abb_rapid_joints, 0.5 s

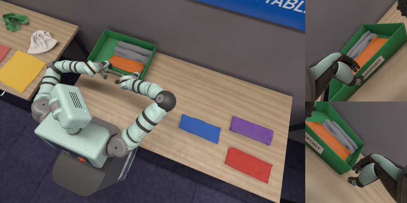R joints 134 59 -115 125 82 -71 124, 517 -104 127, 5 -1 -100, 100 -1 5, 21, tips 13 23 104, 17 57 105, 3 56 105. L joints 77 48 -45 123 91 -129 121, 519 99 127, 5 0 -100, -100 0 -5, 21, tips 13 -22 104, 18 -57 105, 3 -57 105. Torso joints 155. Base. Camera 86 -395 1122, 32 13 -94, 38 -93 0
T_ROB_R: MoveAbsJ [134.0,58.6,-115.1,124.8,82.4,-70.7,124.3], vmax, fine, tool0;
T_ROB_R: g_MoveTo 21.2;
T_ROB_R: Set_thumb [13.0,22.7,104.4];
T_ROB_R: Set_index [17.4,56.6,105.1];
T_ROB_R: Set_middle [3.4,56.4,105.1];
T_ROB_L: MoveAbsJ [76.7,47.6,-45.4,123.1,91.3,-129.4,120.5], vmax, fine, tool0;
T_ROB_L: g_MoveTo 21.5;
T_ROB_L: Set_thumb [12.8,-22.4,104.1];
T_ROB_L: Set_index [17.8,-56.5,105.1];
T_ROB_L: Set_middle [3.3,-56.5,105.4];
Set_torso [155.3];
Set_base [0.0,0.0,0.0];

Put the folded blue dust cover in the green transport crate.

T_ROB_R: MoveAbsJ [134.0,58.8,-115.1,125.0,82.3,-70.6,124.3], vmax, fine, tool0;
T_ROB_R: g_MoveTo 21.6;
T_ROB_R: Set_thumb [13.2,22.4,104.5];
T_ROB_R: Set_index [17.4,56.6,105.0];
T_ROB_R: Set_middle [3.6,55.7,104.5];
T_ROB_L: MoveAbsJ [76.9,47.5,-45.6,123.1,91.5,-129.6,120.8], vmax, fine, tool0;
T_ROB_L: g_MoveTo 21.7;
T_ROB_L: Set_thumb [12.9,-22.1,104.1];
T_ROB_L: Set_index [17.9,-56.7,105.1];
T_ROB_L: Set_middle [3.4,-56.4,105.7];
Set_base [-7.5,-59.2,-0.1];
